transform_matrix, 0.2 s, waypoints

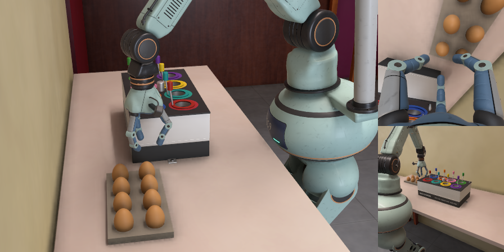R 483 158 121, -1 -1 -100, 98 -22 -1, 54, tips 0 -35 146, 30 17 146, -30 17 146. Base. Camera 589 1263 655, -18 -90 -41, -98 20 -1
matrix: 0.221 0.975 -0.008 0.483 0.975 -0.222 -0.010 0.158 -0.012 -0.005 -1.000 0.121; gripper: 0.054; thumb: 0.000 -0.035 0.146; index: 0.030 0.017 0.146; middle: -0.030 0.017 0.146
base: 0.000 0.000 0.000

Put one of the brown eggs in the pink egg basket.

matrix: 0.231 0.973 0.000 0.485 0.973 -0.231 -0.005 0.162 -0.005 0.001 -1.000 0.096; index: 0.030 0.018 0.146; middle: -0.031 0.018 0.146
base: 0.000 0.001 0.000
